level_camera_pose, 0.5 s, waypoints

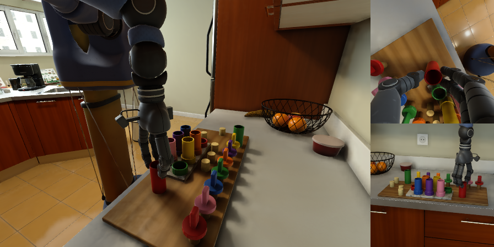R -79 269 386, 0 100 0, -52 0 86, 33, tips 0 -29 178, 15 28 179, -15 26 179. Base. Camera 365, -1 37 93, 100 2 0
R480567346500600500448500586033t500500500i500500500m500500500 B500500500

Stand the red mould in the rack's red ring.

R481559347500600500448500586017t500508497i500494498m500495498
